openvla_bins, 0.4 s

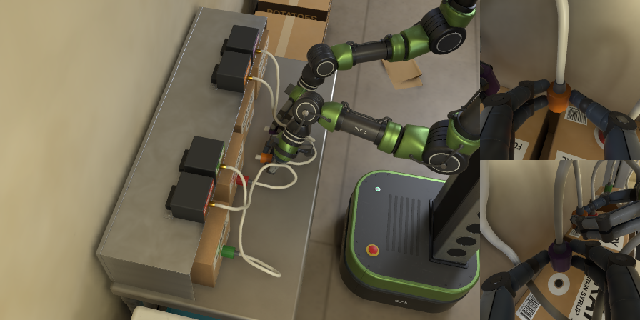R 112 -93 1516, -57 82 2, -10 -5 -99, 22, tips 0 -20 144, 12 20 146, -12 20 146. L 82 -4 1467, -35 28 89, -20 91 -37, 23, tips 0 19 144, 12 -21 146, -12 -21 146. Base. Camera 2000, 0 -56 -83

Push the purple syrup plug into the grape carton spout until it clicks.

115 124 134 128 128 128 15 128 128 128 128 128 128 128 128 128 128 128 128 128 128 128 16 128 128 128 128 128 128 128 128 128 128 128 128
